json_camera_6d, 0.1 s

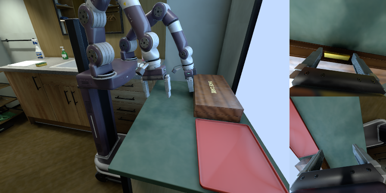R 57 -10 617, 19 90 38, -89 -1 46, 92. L 306 -65 906, 28 88 38, 28 -45 85, 94. Base. Camera 431, -4 -89 -45
{"right": {"position": [0.057, -0.010, 0.617], "rotation": [-0.417, 0.426, -0.803, -0.889, -0.009, 0.458], "gripper": 0.092}, "left": {"position": [0.306, -0.065, 0.906], "rotation": [-0.920, 0.131, 0.370, 0.277, -0.450, 0.849], "gripper": 0.094}, "base": [0.000, 0.000, 0.000]}

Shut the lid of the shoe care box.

{"right": {"position": [0.057, -0.010, 0.618], "rotation": [-0.418, 0.426, -0.802, -0.889, -0.009, 0.458], "gripper": 0.092}, "left": {"position": [0.297, -0.075, 0.905], "rotation": [-0.920, 0.132, 0.369, 0.276, -0.450, 0.849], "gripper": 0.094}, "base": [0.000, 0.000, 0.000]}
